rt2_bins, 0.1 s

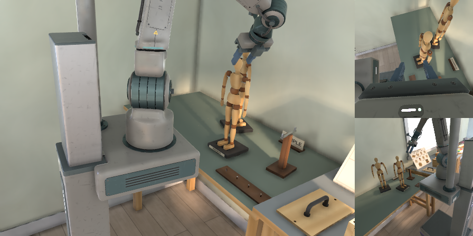R 436 80 432, 6 62 -79, 100 -9 1, 50. Base. Camera -261 -812 703, 41 81 -41, 90 -44 4

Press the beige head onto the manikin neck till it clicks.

0 120 119 127 126 128 121 140 128 128 128
